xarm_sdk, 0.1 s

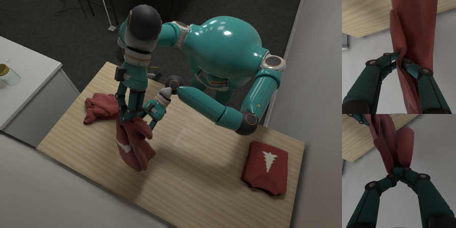R 657 -134 475, 63 0 -78, 36 89 29, 0, tips 0 -1 142, 12 -4 142, -12 8 147. L 619 -160 232, 83 -29 -48, 39 91 11, 0, tips 0 7 146, 12 -6 148, -12 -5 148. Base. Camera 812 75 950, -40 -19 -90, -44 90 1
right.set_servo_cartesian([656.7, -134.0, 474.6, 159.7, 34.2, 146.5])
right.set_gripper_position(0)
right.move_thumb(0.0, -1.1, 141.8)
right.move_index(11.5, -3.9, 141.5)
right.move_middle(-11.5, 8.1, 146.6)
left.set_servo_cartesian([619.4, -160.1, 231.8, 166.8, 60.4, 145.5])
left.set_gripper_position(0)
left.move_thumb(0.0, 6.6, 146.3)
left.move_index(11.5, -6.1, 147.7)
left.move_middle(-11.5, -5.5, 147.5)
base.move(0.0, 0.0, 0.0)

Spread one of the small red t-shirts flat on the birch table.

right.set_servo_cartesian([658.8, -135.1, 473.6, 165.2, 37.4, 155.7])
right.move_thumb(0.0, 17.2, 130.0)
right.move_index(11.5, -12.9, 136.4)
right.move_middle(-11.5, -14.5, 134.7)
left.set_servo_cartesian([620.8, -142.9, 238.7, 159.5, 57.8, 137.3])
left.move_thumb(0.0, -7.4, 139.7)
left.move_index(11.5, 5.4, 142.3)
left.move_middle(-11.5, 5.4, 142.7)
base.move(0.1, -0.1, 0.0)
